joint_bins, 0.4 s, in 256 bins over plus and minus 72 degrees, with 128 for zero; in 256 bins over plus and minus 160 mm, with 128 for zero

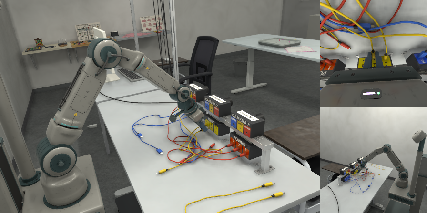R joints -13 32 -6 102 -3 18 12, 674 73 49, 48 0 -87, 0 100 0, 9. Torso joints 344. Base. Camera 166 -804 609, 30 87 -40, 93 -37 -9

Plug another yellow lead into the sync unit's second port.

128 128 128 128 128 128 128 0 128 128 128 128
